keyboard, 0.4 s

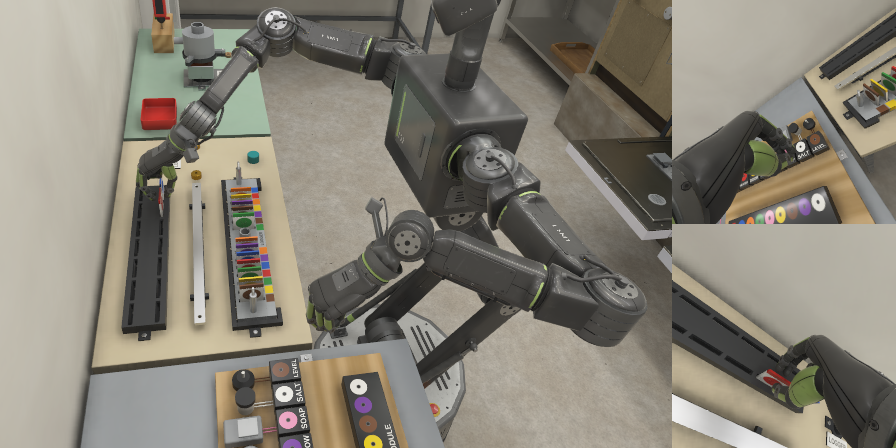R -346 873 1024, 0 100 0, -98 0 -20, 17, tips 15 31 124, 23 63 126, 7 63 125, -10 40 66, -21 39 59. L 55 741 571, -1 100 0, 96 1 28, 0, tips 15 -42 124, 24 -50 125, 6 -50 125, -10 -42 60, -22 -40 55. Base. Camera 947, 6 67 74, 100 -9 0

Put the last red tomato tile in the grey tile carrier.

R> d1 f1 x14 thumb 0 7 0 index 0 -9 0 middle 0 -8 0
